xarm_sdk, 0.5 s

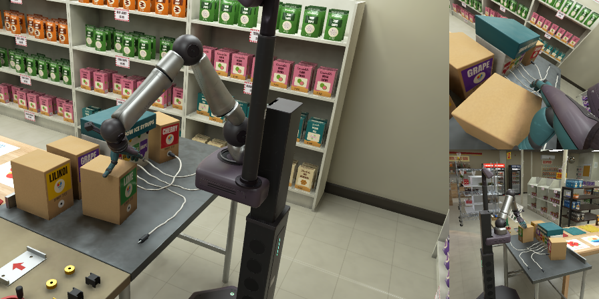R 406 261 197, 21 4 -98, 15 -99 -1, 96, tips 15 -36 106, 21 130 107, 4 130 108, -13 131 104, -31 125 83. Base. Camera -471 1263 885, 38 -83 -41, -89 -45 9
arm.set_servo_cartesian([405.7, 261.4, 197.2, -179.6, -12.1, 8.7])
arm.set_gripper_position(850)
arm.move_thumb(14.8, -36.1, 105.8)
arm.move_index(21.2, 130.0, 107.2)
arm.move_middle(4.0, 130.2, 107.9)
arm.move_ring(-12.6, 130.8, 104.5)
arm.move_little(-30.8, 125.1, 83.3)
base.move(0.0, 0.0, 0.0)

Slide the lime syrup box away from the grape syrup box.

arm.set_servo_cartesian([405.4, 261.3, 184.6, -179.5, -12.1, 8.7])
arm.move_thumb(15.4, -36.6, 105.9)
arm.move_index(21.1, 130.2, 107.1)
arm.move_middle(3.9, 130.2, 107.9)
arm.move_ring(-12.5, 131.0, 104.4)
arm.move_little(-30.7, 125.1, 83.3)
